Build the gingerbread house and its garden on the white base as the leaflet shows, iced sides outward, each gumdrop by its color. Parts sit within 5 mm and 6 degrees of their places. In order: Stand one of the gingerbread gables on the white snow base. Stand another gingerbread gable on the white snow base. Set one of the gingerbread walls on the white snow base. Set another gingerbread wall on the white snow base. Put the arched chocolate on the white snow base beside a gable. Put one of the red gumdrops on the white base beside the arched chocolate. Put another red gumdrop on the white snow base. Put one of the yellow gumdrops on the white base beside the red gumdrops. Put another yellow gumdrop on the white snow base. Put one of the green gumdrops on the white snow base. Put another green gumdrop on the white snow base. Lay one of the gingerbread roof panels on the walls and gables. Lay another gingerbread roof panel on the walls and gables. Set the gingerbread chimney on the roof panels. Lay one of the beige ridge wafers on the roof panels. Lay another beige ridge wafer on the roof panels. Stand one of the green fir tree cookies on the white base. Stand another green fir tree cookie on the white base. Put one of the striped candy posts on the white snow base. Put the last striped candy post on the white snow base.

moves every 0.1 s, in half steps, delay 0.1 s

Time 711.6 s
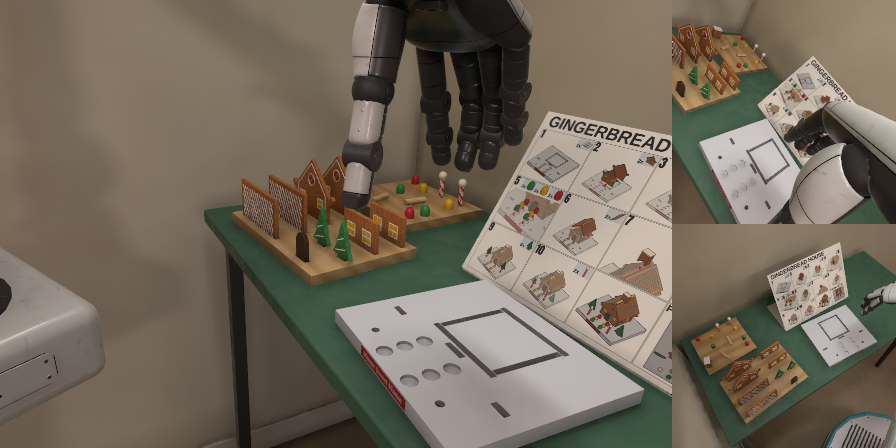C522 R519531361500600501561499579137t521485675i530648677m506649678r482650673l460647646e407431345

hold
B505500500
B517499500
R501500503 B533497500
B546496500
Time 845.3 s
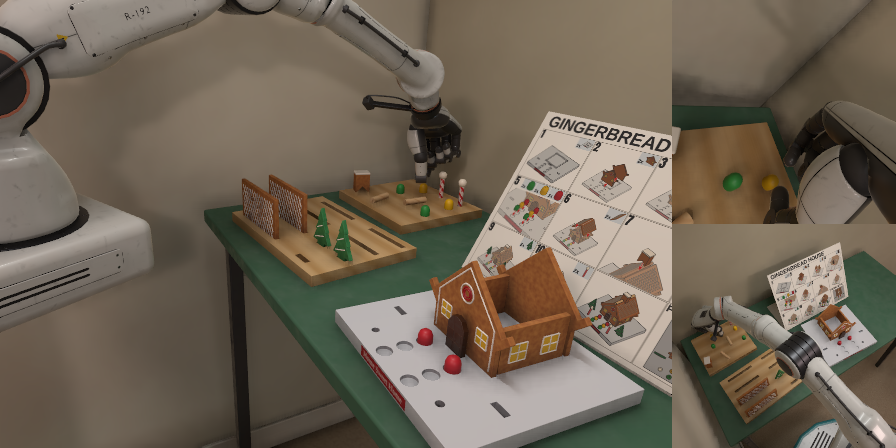C522 R557589543512599498536497593016t524540655i524593656m509561605r486557594l470555585e467488450

R499526497
R499520497
R501512498
R500508500
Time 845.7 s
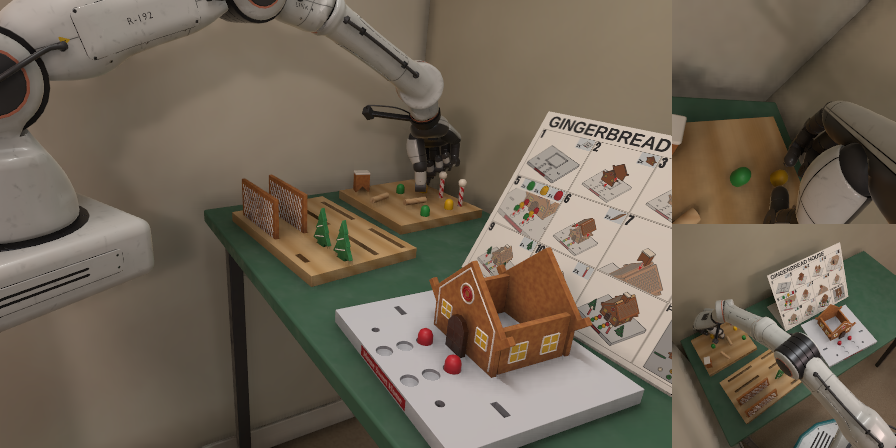C522 R557595543511599498536498593016t524540655i524593656m509561605r486557594l470555585e468492450

R498504499
hold
hold
hold
Rt500504500i500495500
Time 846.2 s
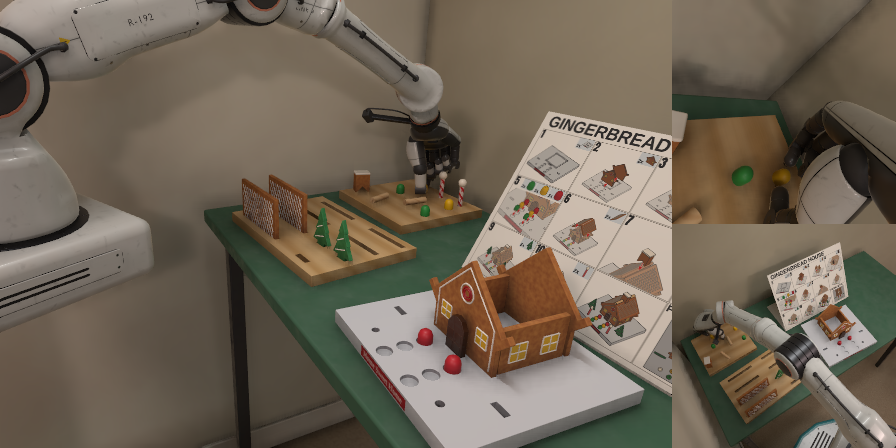C522 R557596543512599498536497593016t524540655i524593656m509561605r486557594l470555585e468492451

hold
Rt500504500i500495500
Rt500503500i501495500
Ri501495500
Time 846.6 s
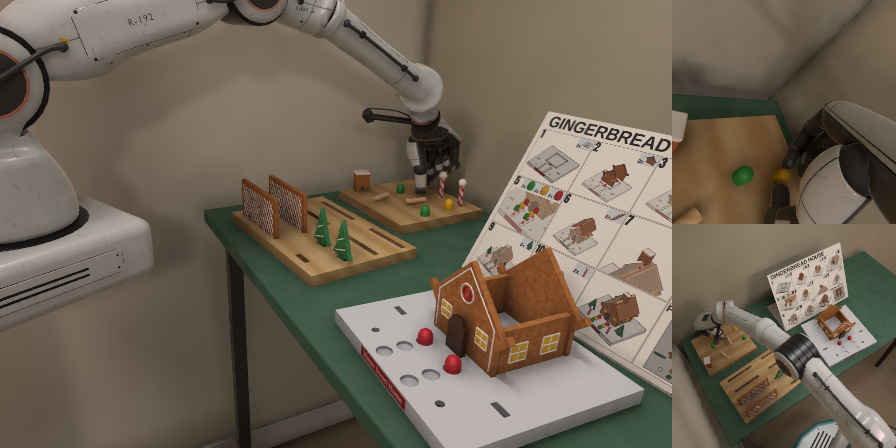C522 R557596543512599498536497593009t524544655i525588657m509561605r486557594l470555585e468492451

Rt500502500i501495500
Rt500503500i500495500
Rt500504500i500495500
Rt500500499i500499499
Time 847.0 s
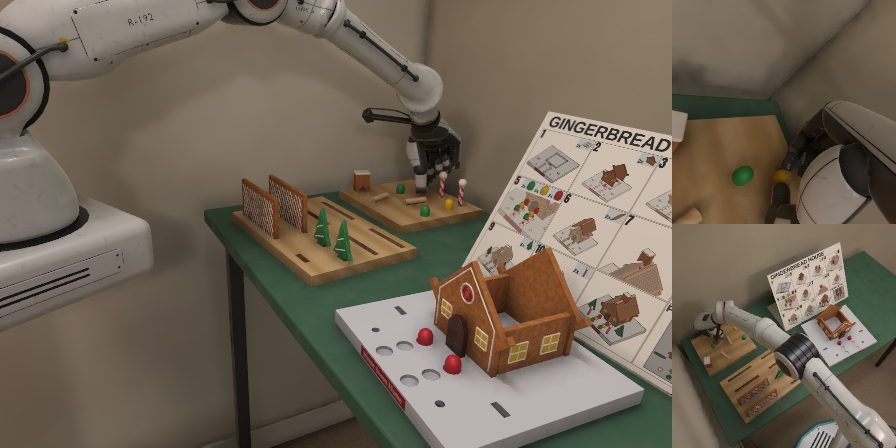C522 R557596543512599498536497593005t524547655i525583658m509561605r486557594l470555585e468492451

Ri500499498m500500497r500500498l500501498
Rt500500498m500500496r500500496l500501497
Rt500503499i500497499m500500496l501500496
Rm500500496r500501496l501500497
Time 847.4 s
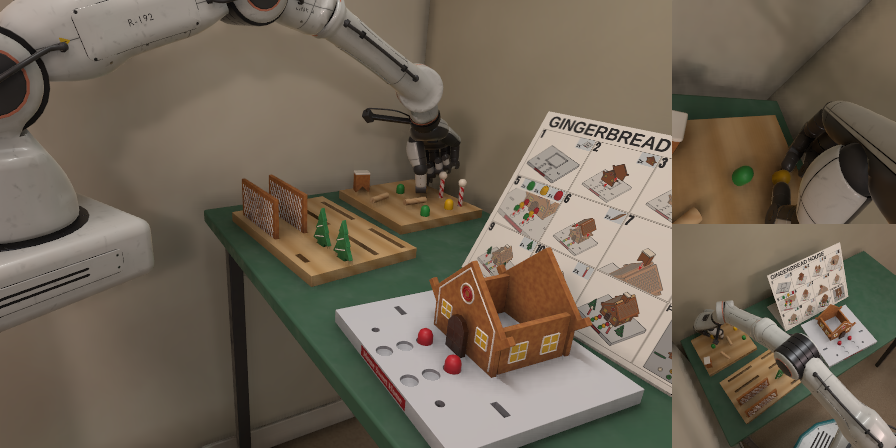C522 R557596543512599498536497593005t524546654i526583656m509562602r486557590l470556582e468492451

hold
Rl500501499
hold
hold
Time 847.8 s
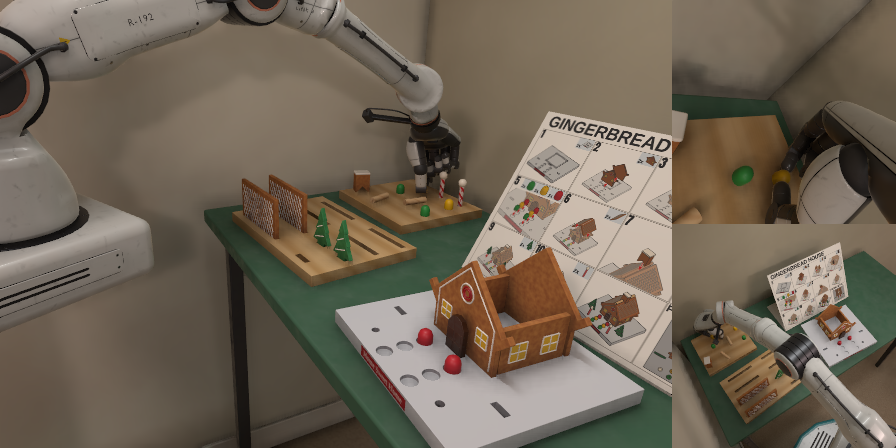C522 R557596543512599498536497593005t524546654i525583657m509562599r486558588l470557580e468492451

R495484496
R488472491
R470464478499506502500
R450466462497514503500
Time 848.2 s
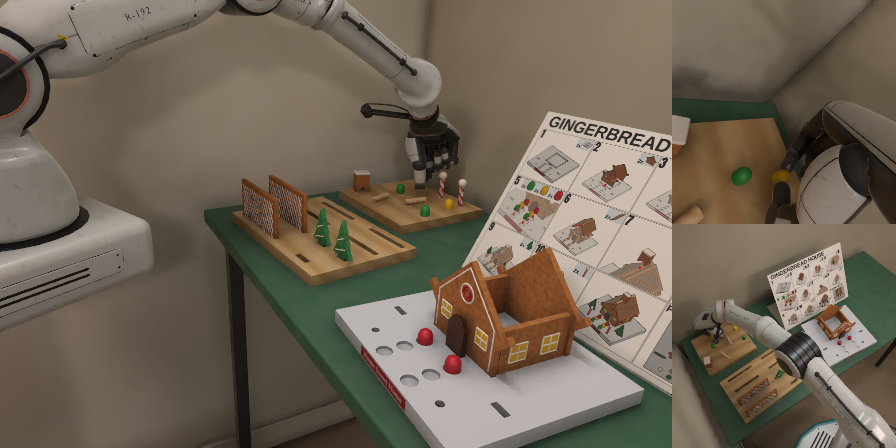C522 R554592541511599498538498593005t524546654i525583657m509562599r486558588l470557580e466485449

R436462448496518505500
R429460439493522506500
R429462433492524505500
R430464431491524507500
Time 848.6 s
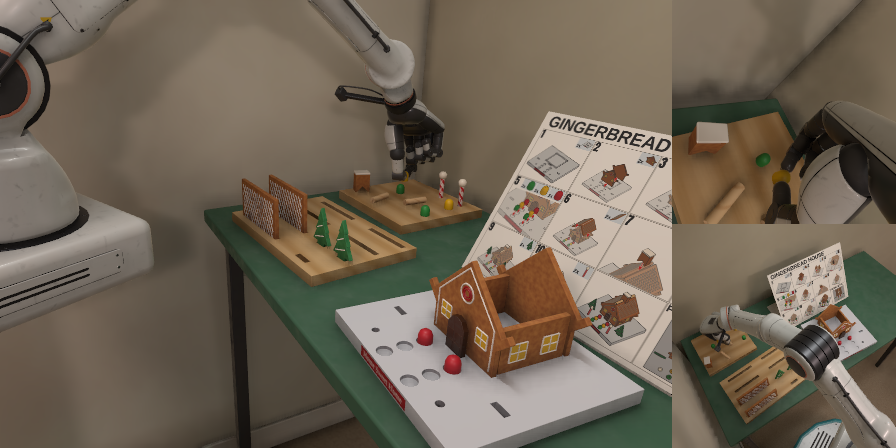C522 R540584528508600494552501585005t524546654i525583657m509562599r486558588l470557580e455464443

R431464427491526507500
R434464424491528507500
R439468422489530507500
R440470420487532506500
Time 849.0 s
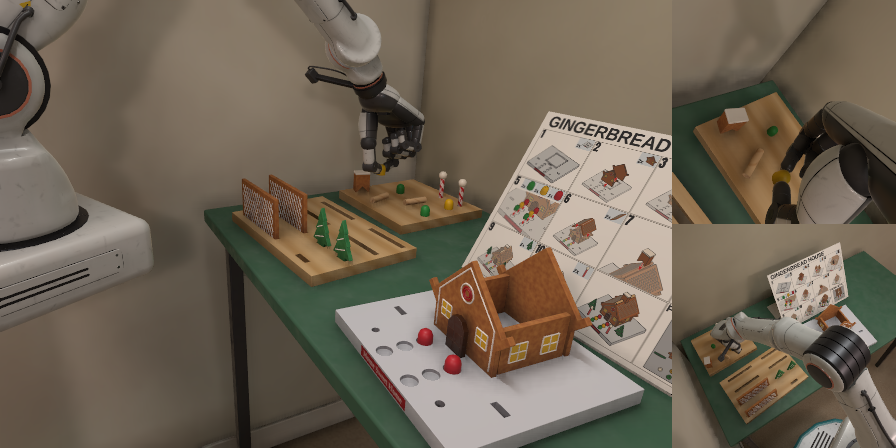C522 R525576511501599489569507572005t524546654i525583657m509562599r486558588l470557580e443449434

R443472417487532506500
R448474415487532506500
R452476410488534504500
R456478407487536501500
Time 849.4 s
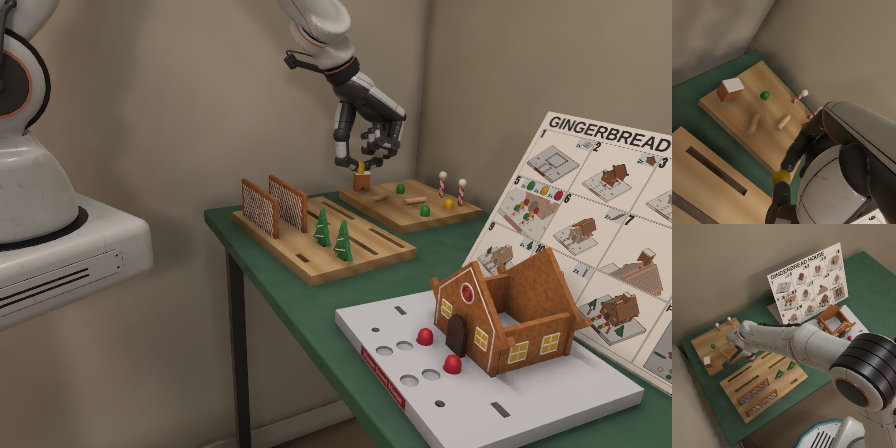C522 R513571493495599484584513552005t524546654i525583657m509562599r486558588l470557580e432440425

R459480404487536501500
R463484405487536501500
R469486401487536500500
R474488397487538500500
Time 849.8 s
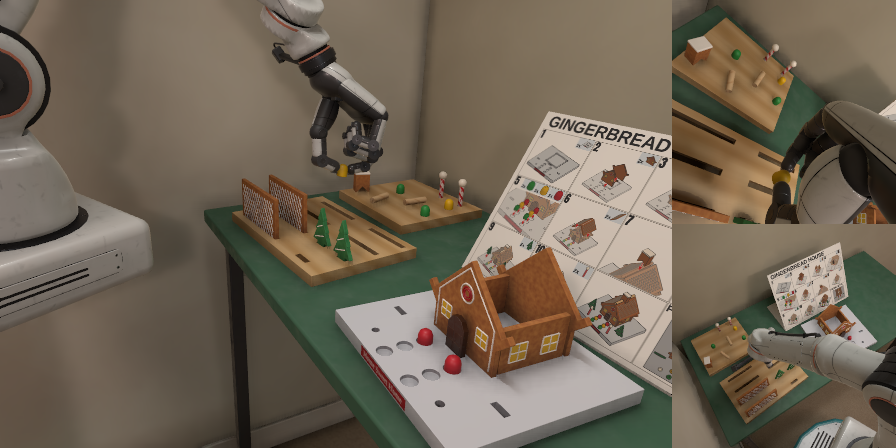C522 R505567471489597479595516526005t524546654i525583657m509562599r486558588l470557580e422435416

R481492397490538498500
R483496396491538497500
R489500391489538496500
R495502392489538494500
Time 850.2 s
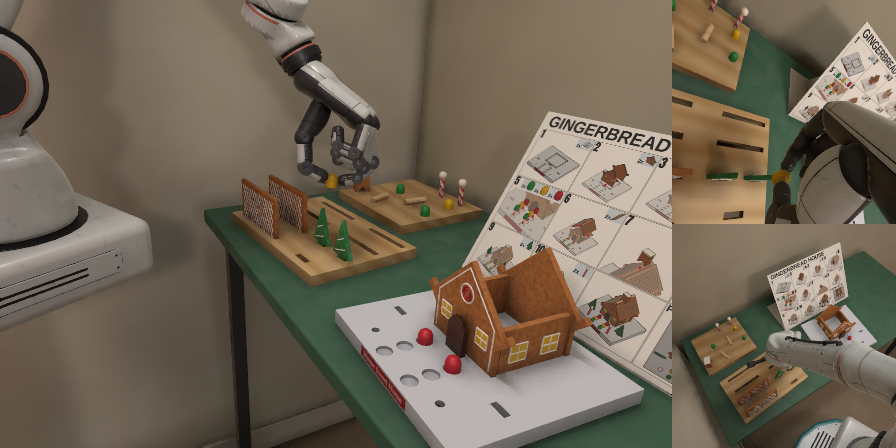C522 R501567449485597478599514498005t524546654i525583657m509562599r486558588l470557580e416432409

R504504393492538493500
R509508395494538493500
R514512392494538493500
R519516396495536492500
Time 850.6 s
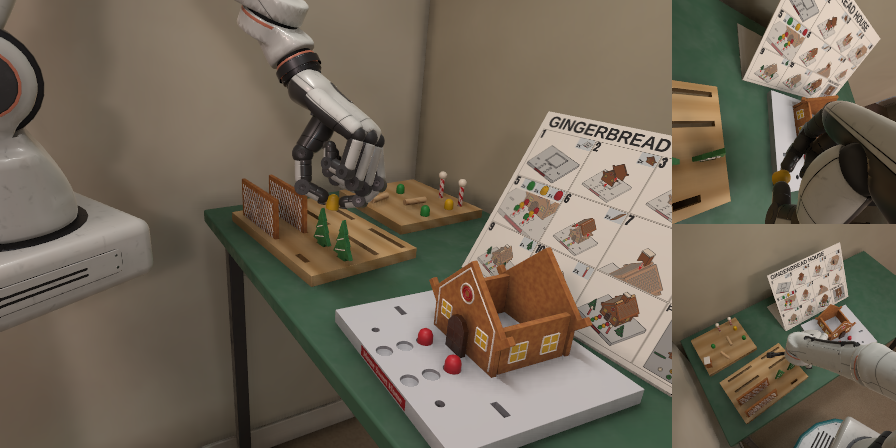C522 R503569426484597480595510469005t524546654i525583657m509562599r486558588l470557580e415432405

R525520398495534490500
R531522399496534488500
R534524402498534489500
R540526404497534490500
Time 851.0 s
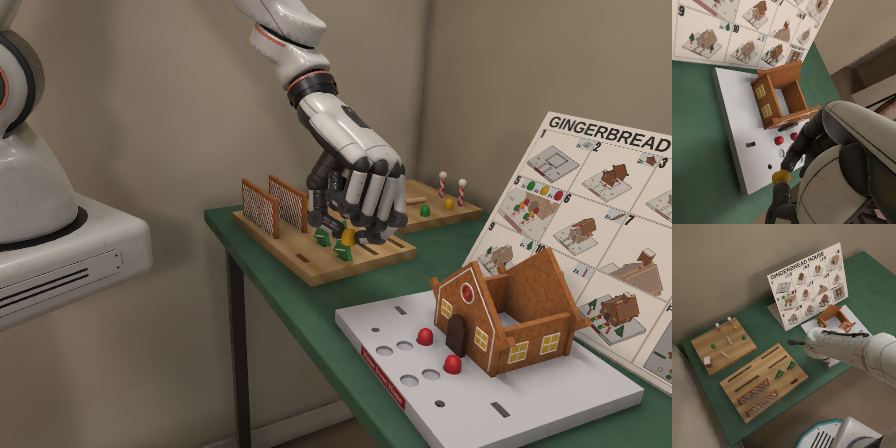C522 R509574404485598485584504445005t524546654i525583657m509562599r486558588l470557580e422433404

R545530408497532490500
R547534413500530489500
R548536417500528489500
R548536424499526491500
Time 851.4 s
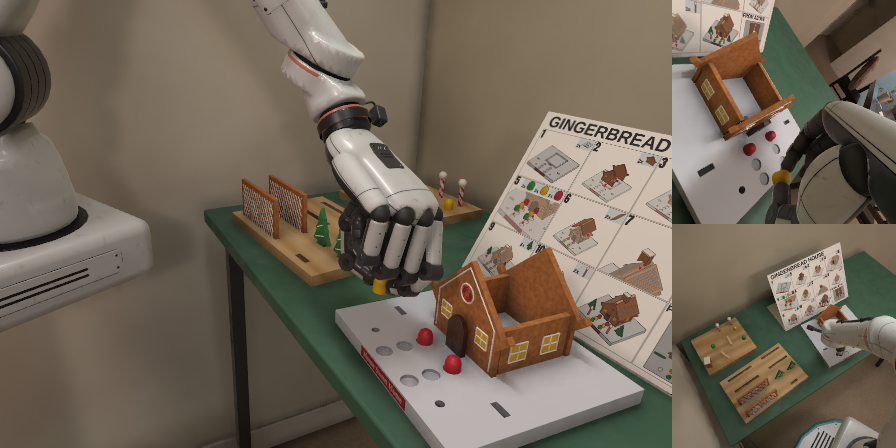C522 R519581385487599490569501428005t524546654i525583657m509562599r486558588l470557580e435437402

R546536434499524491500
R542534445499520491500
R534532461498516493500
R526530471500512494500
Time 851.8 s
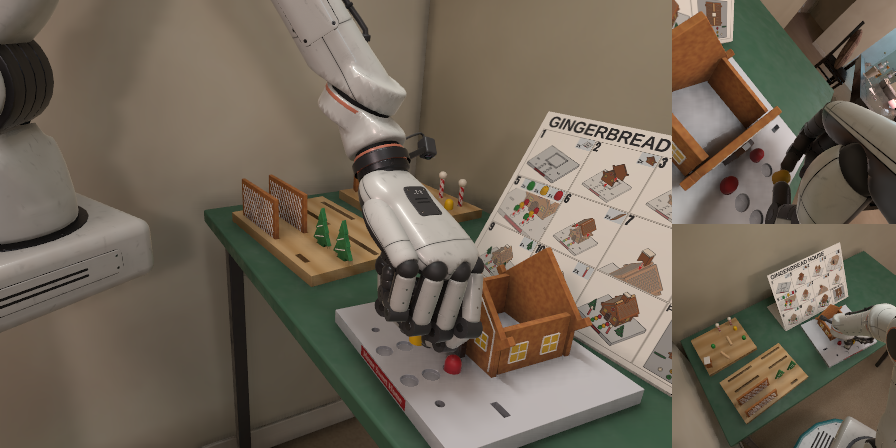C522 R528589373490599493557500418005t524546654i525583657m509562599r486558588l470557580e448443399

R514526484500508496500
R504520495
R502510501
R500504500
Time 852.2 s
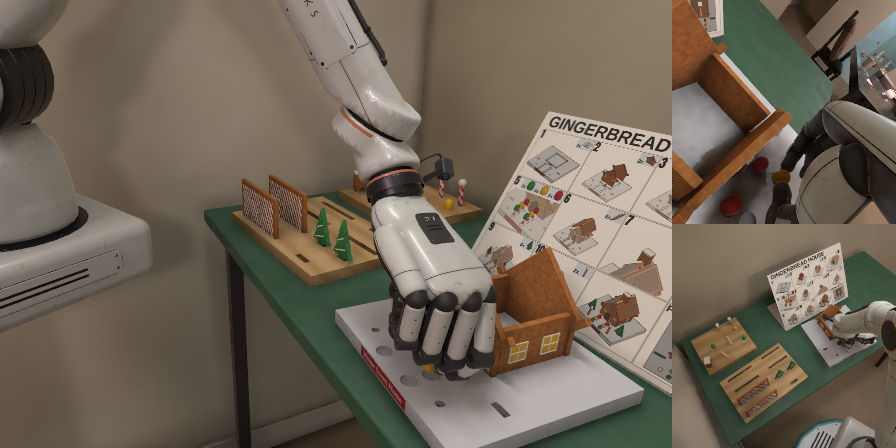C522 R531594371491599493554499416005t524546654i525583657m509562599r486558588l470557580e453446399

R500500500499500497500
R498498499
hold
hold
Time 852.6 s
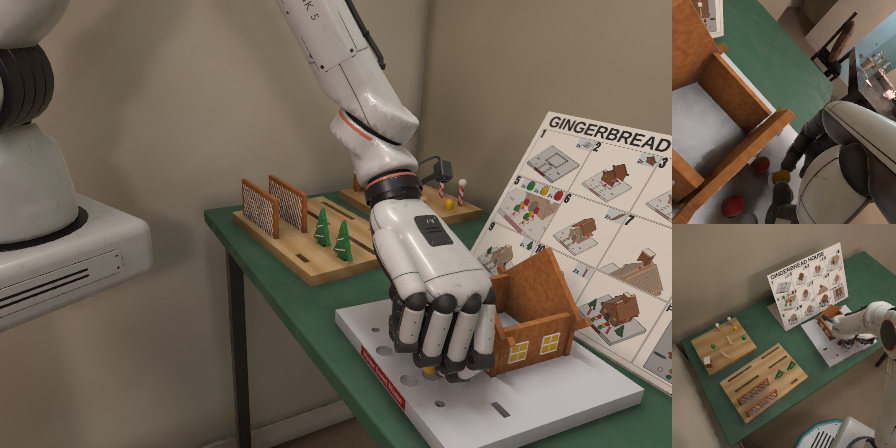C522 R531594371492599493554498416005t524546654i525583657m509562599r486558588l470557580e453446399

R499502502
R501506503
R500506500
R500502500
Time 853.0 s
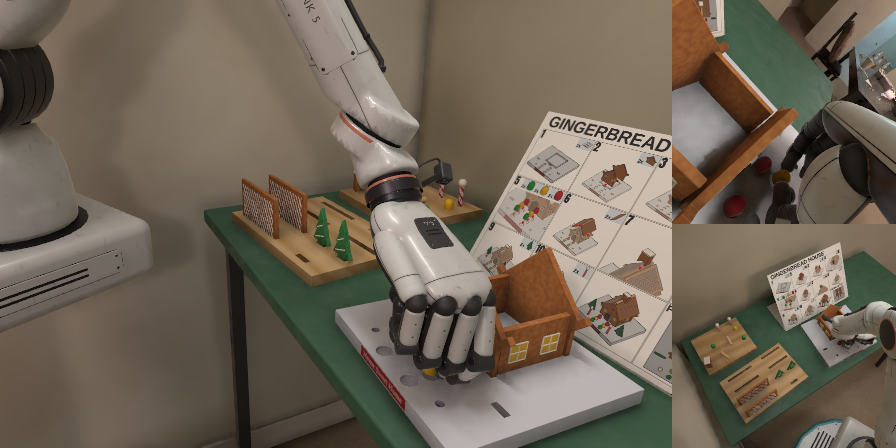C522 R531595371492599493554498416005t524546654i525583657m509562599r486558588l470557580e454447399

R497502501
R497502501
R498502499
R498502499
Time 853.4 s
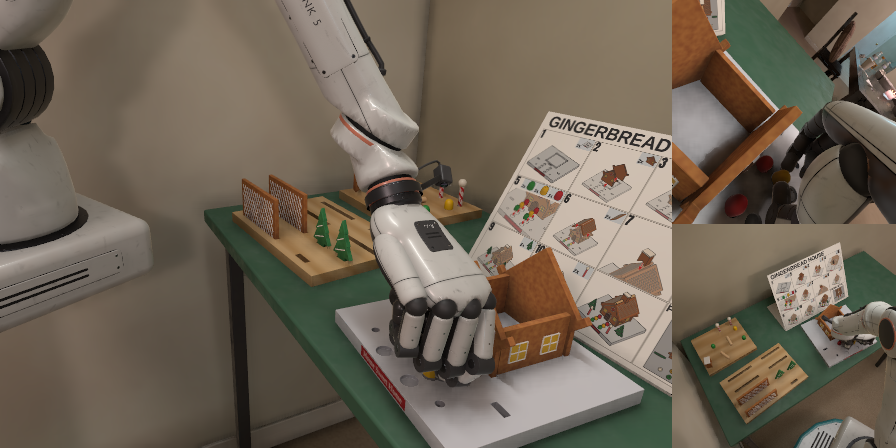C522 R531596371492599493554498416005t524546654i525583657m509562599r486558588l470557580e454447399

R498502499
R497502501
hold
hold
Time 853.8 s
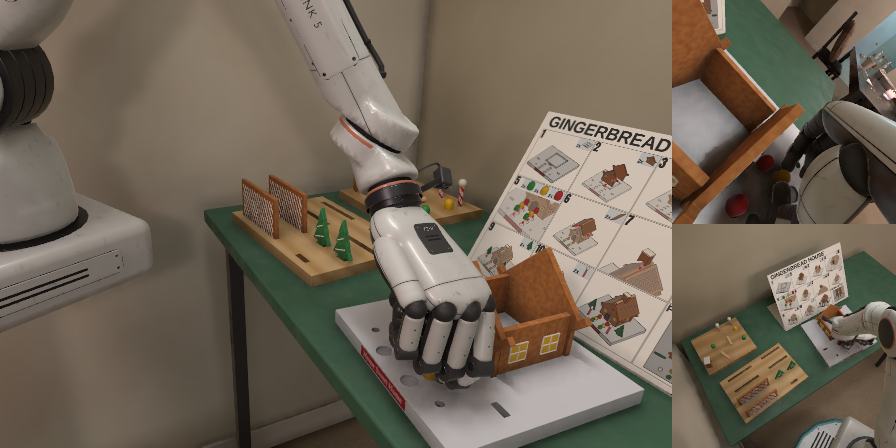C522 R531597371492599493554498416005t524546654i525583657m509562599r486558588l470557580e455448399

R500500500
hold
Rt500502500i500498500
Rt500501500i500499500
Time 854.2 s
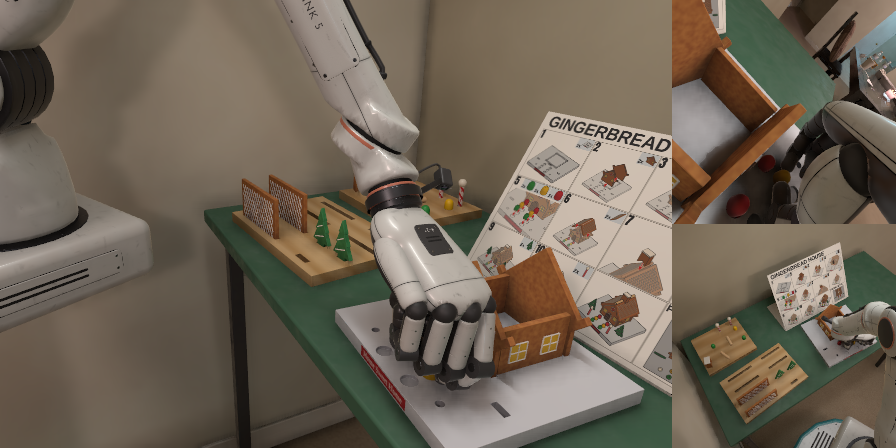C522 R531597371492599493554498416005t524546655i525583657m509562599r486558588l470557580e455448399

Rt500499500i500501500
Rt500499500
Rt500498500i500502500
Rt500497500i499503500
Rt500494500i499508500m500500501r500500501l500500501
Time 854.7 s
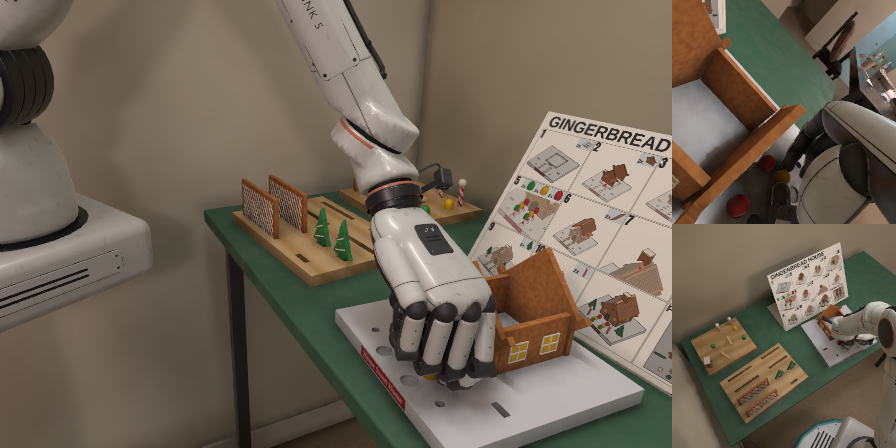C522 R531597371492599493554498416007t524545655i525584657m509562599r486558588l470557580e455448399

Ri499508500m500500503r500500503l500500502
Rt500498500l500499503
Rm500500503r499500503l500499503
Rm500500503r499499502
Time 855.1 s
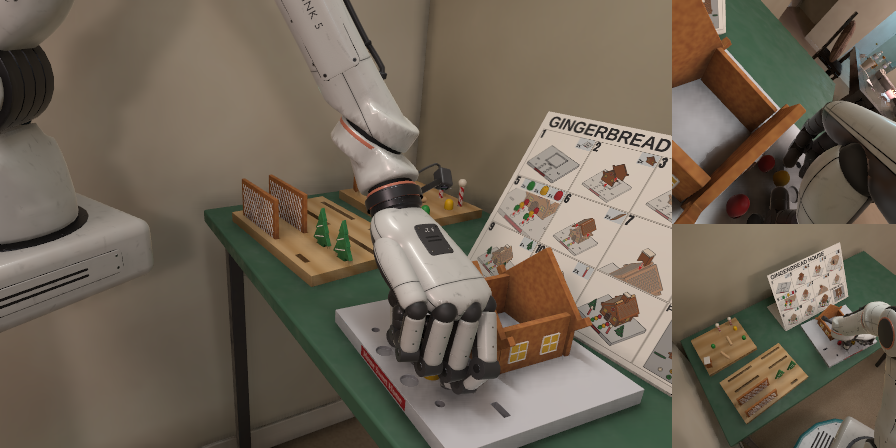C522 R531597371492599493554498416016t524540655i524593657m509562602r486558591l469556583e455448399

Rm500500503r500499502l501500502
R497496501r500499502l501500501
R497482501
R498466499
R497446501
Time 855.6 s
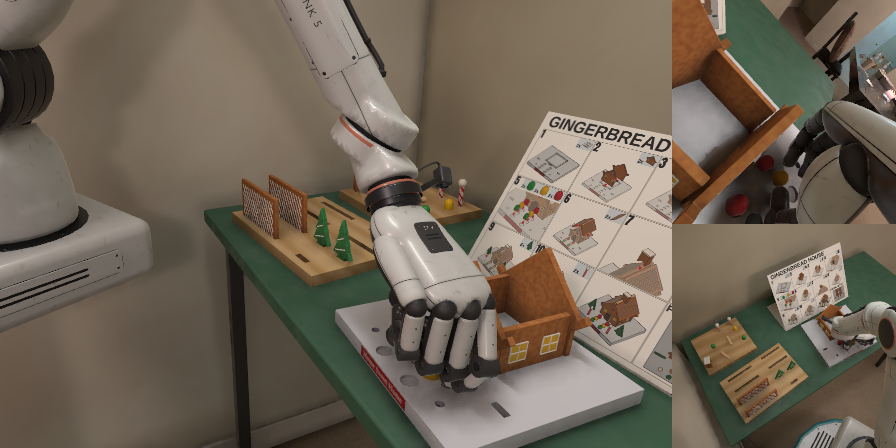C522 R531595371492599493554498416016t524540655i524593657m509561605r486557593l470556584e454447399

R498428506
R500416523
R499412544
R500424568
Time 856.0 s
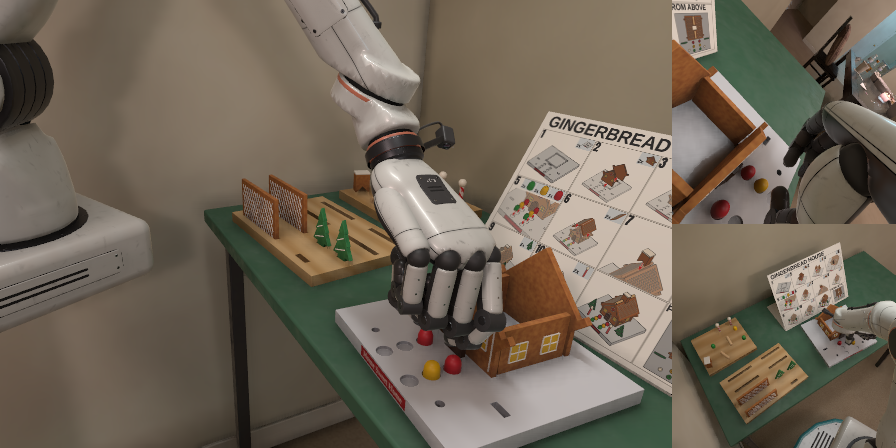C522 R531578375493599493554498416016t524540655i524593657m509561605r486557594l470556584e440439401

R501440584m500500501
R503458595
R505468600
R509478603
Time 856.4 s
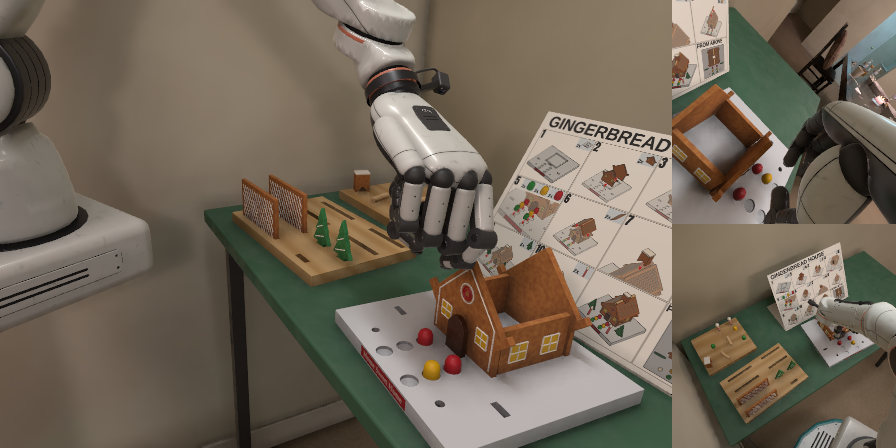C522 R531566393493599492554497416016t524540655i524593657m509561605r486557594l470556584e435438406

R510486606
R512494607
R514498606
R516500606504494501500
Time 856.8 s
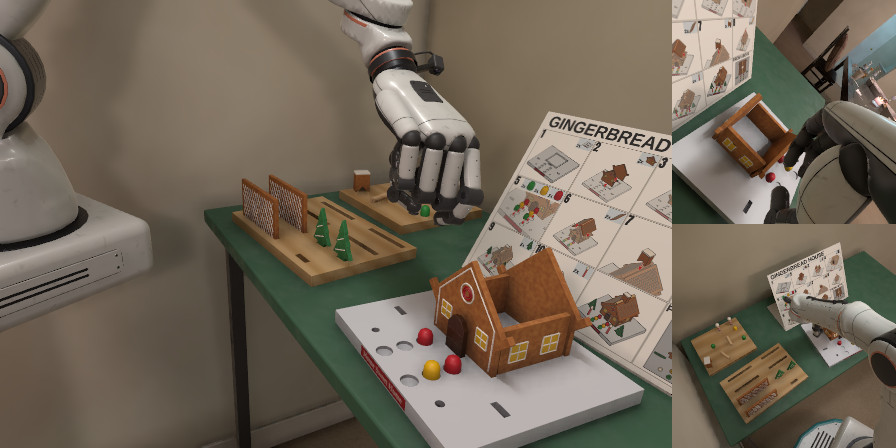C522 R533564416492599492554497416016t524540655i524593657m509561605r486557594l470556584e439440414

R517502604506488502500
R517506602506484500500
R520508601507482498500
R521510599507480498500
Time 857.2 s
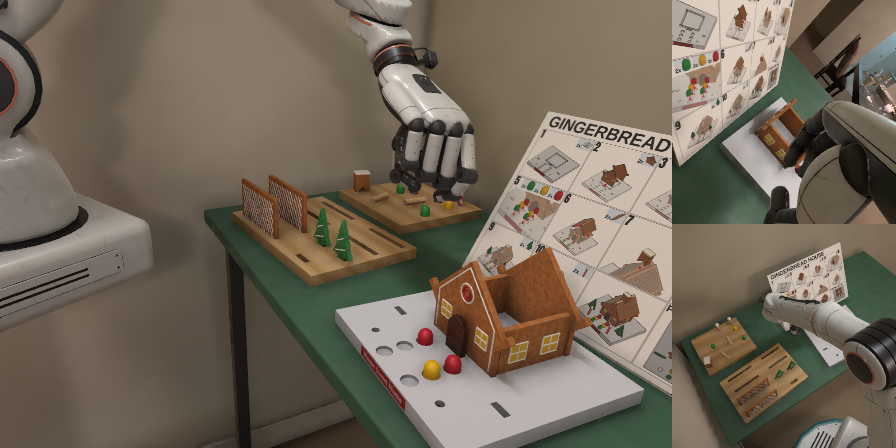C522 R537565439492599493561499421016t524540655i524593657m509561605r486557594l470556584e443445423

R523512600509478499500
R524514601510478497500
R528516598508476496500
R528518598508474496500
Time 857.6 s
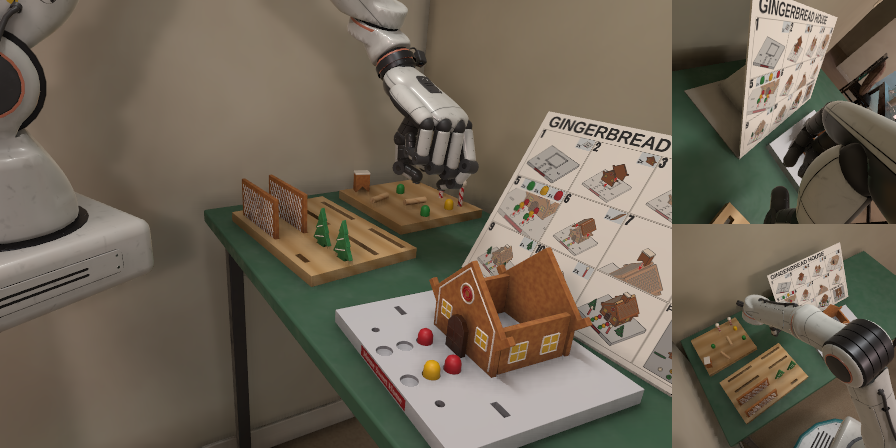C522 R542567461494600496573502432016t524540655i524593657m509561605r486557594l470556584e447450431

R530518597508474496500
R533518595508472495500
R535522596507470494500
R537524595506472496500
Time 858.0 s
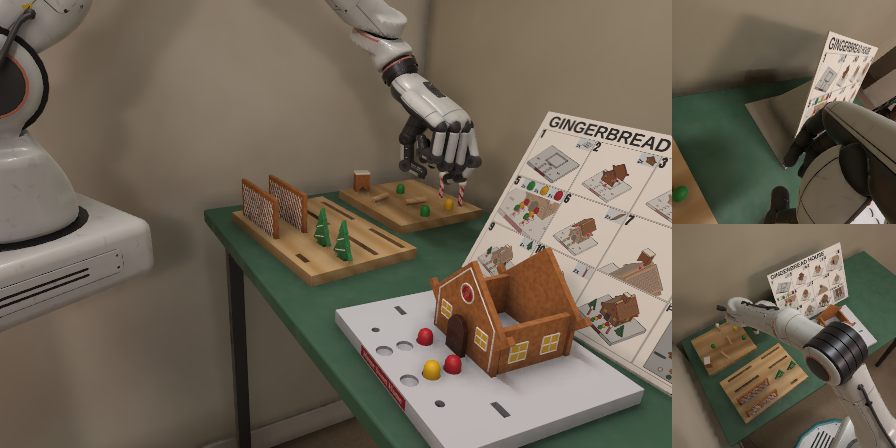C522 R549572482496600499585503448016t524540655i524593657m509561605r486557594l470556584e452458439

R538528593504472495500
R540530587505474493500
R538530580505476493500
R534530568504478495500
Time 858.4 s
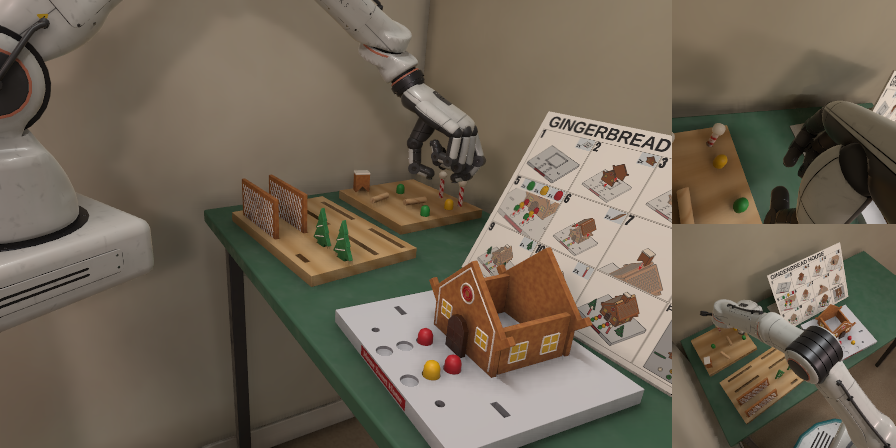C522 R558578502499600500594501466016t524540655i524593657m509561605r486557594l470556584e457470447

R532532559504480495500
R524534543504484495500
R517534528501488496500
R510530512501492496500
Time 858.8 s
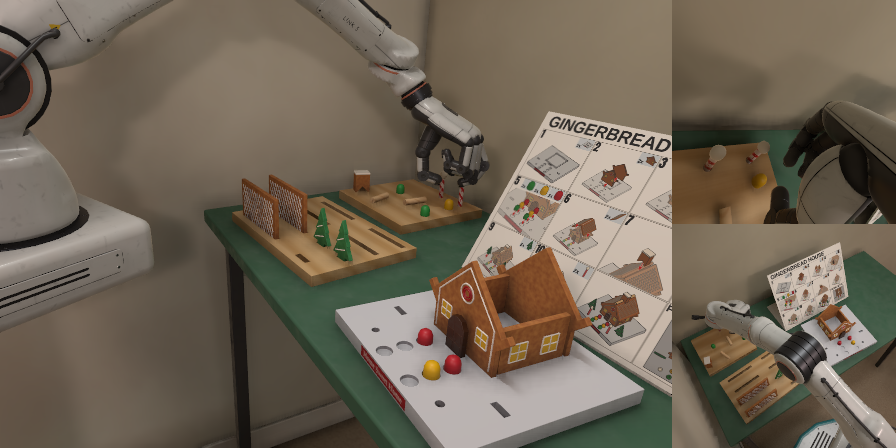C522 R564586514500600500598500479016t524540655i524593657m509561605r486557594l470556584e461480451

R503524503
R500512500
hold
hold
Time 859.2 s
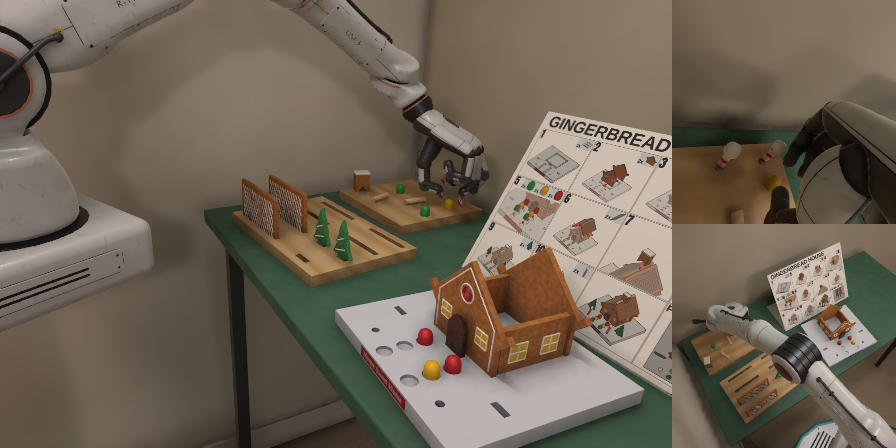C522 R565590515502600500598499481016t524540655i524593657m509561605r486557594l470556584e462481452

hold
R499510497
R499522497
R499528497
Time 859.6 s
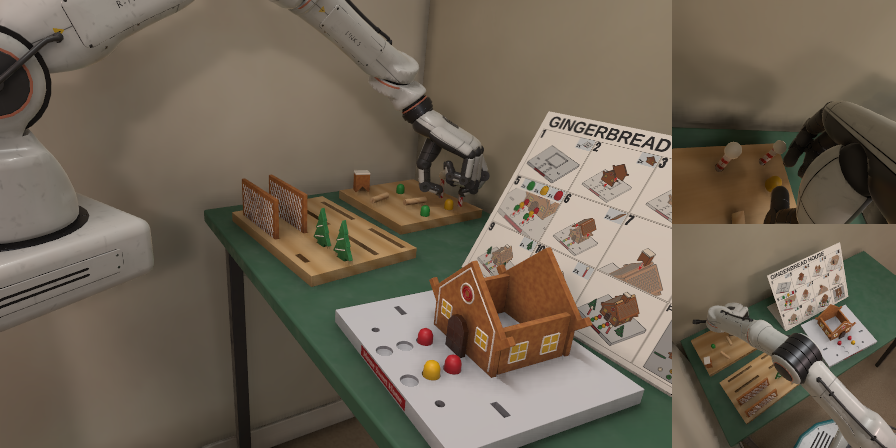C522 R565591515502600501598498481016t524540655i524593657m509561605r486557594l470556584e462483452

R499520497
R499512497
R499508497
hold
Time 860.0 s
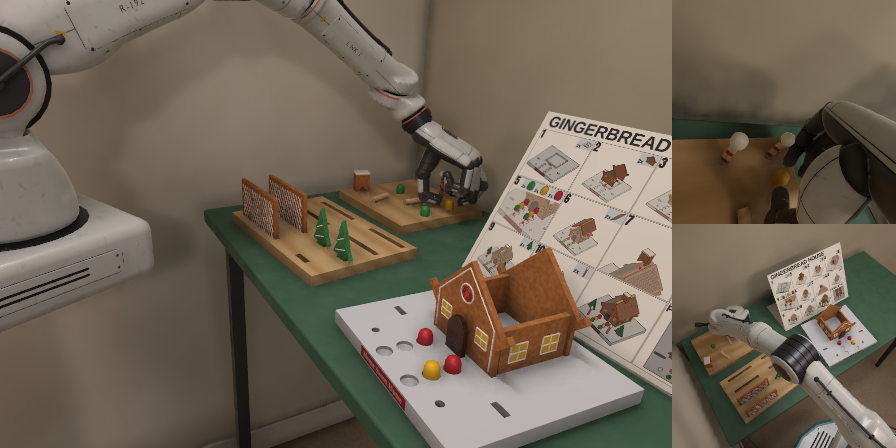C522 R565596515502600501598498481016t524540655i524593657m509561605r486557594l470556584e463484453

hold
hold
Rt501505500i501494500
hold
Ri500494500
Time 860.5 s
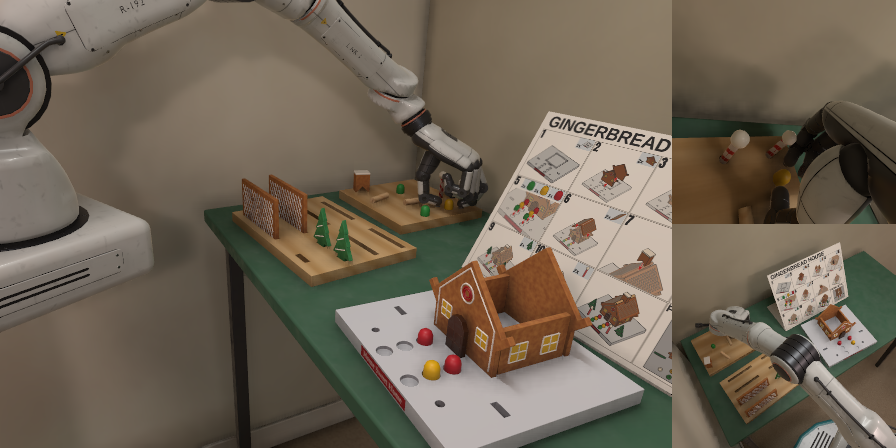C522 R565596515502600501598498481012t524543655i525590657m509561605r486557594l470556584e463484453

Rt500502500i500494500
Ri501494500
Rt500502500i501494500
Rt500499499i500499499
